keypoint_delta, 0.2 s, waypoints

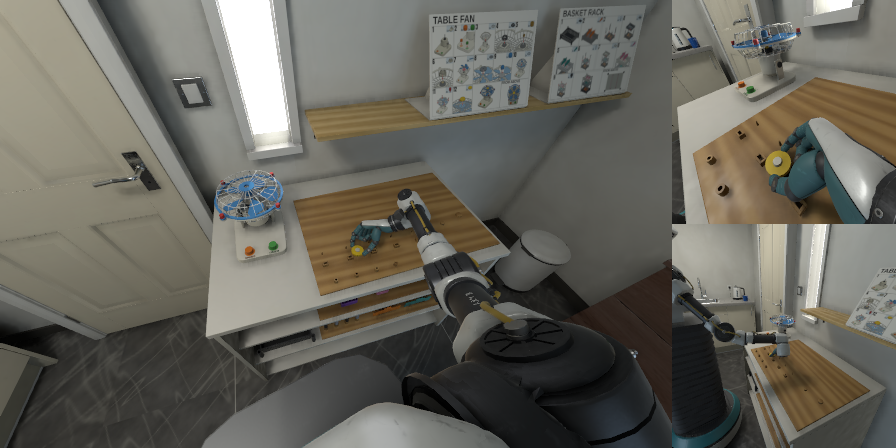R 84 677 496, -47 71 -53, -74 1 67, 23, tips 15 20 124, 15 73 125, 6 44 67, -10 41 60, -22 41 54. Base. Head -26 47. Camera 705, 0 74 67, 100 0 0

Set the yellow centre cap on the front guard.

R499490500489500510512499489t500505499i500495499m500500500r500500499l500500501 B500500500
